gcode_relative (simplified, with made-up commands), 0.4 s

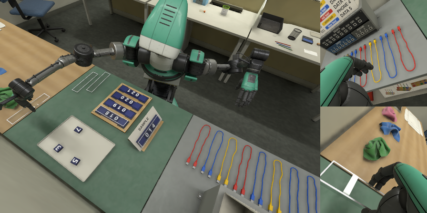R 642 -568 116, 0 0 -100, -27 -96 0, 42, tips 15 17 125, 24 75 126, 6 75 125, -10 41 58, -21 41 52. L 301 459 215, 0 0 -100, -100 0 0, 96, tips 15 12 123, 21 -106 124, 4 -106 125, -13 -107 122, -28 -104 102. Base. Camera 941 137 821, -59 -8 -81, -25 96 9

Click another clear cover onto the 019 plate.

T1 G91 G1 X-2.0 Y0.4 Z7.6 A0.0 B0.0 C0.0 S27.5
T1 M100 (ring) -0.9 0.9 -1.3
